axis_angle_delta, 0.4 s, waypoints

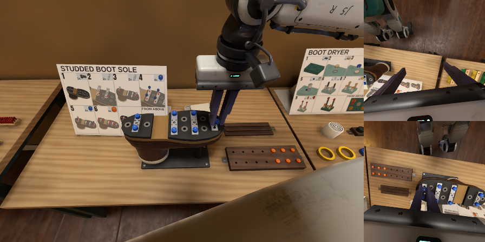R 350 -188 995, 0 0 -100, 29 96 0, 13. L 365 381 1088, 0 0 -100, 0 100 0, 128. Base. Head -18 52. Camera 141 -23 1305, 59 -19 -79, -31 -95 0

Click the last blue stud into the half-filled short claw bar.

right position: 0.1 -0.1 -3.0; rotation: -0.32 0.93 -0.20 0.1; gripper: 0.0
left position: 0.0 0.0 0.0
base: 0.0 0.0 0.0
head: 0.1 0.0
